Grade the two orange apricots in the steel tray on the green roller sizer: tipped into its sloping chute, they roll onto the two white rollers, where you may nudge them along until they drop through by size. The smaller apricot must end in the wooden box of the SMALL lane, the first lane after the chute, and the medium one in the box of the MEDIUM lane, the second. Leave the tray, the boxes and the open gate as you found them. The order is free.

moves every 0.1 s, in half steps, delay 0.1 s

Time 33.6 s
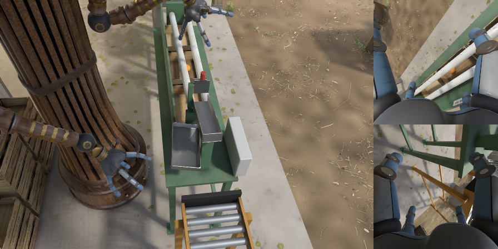C551 R445800413564575485541450424195t500390679i610500679m500609679r391500679e321680419 L532708580549586512505511401195t500610678i646500658m500390679r354500658e402688559

done
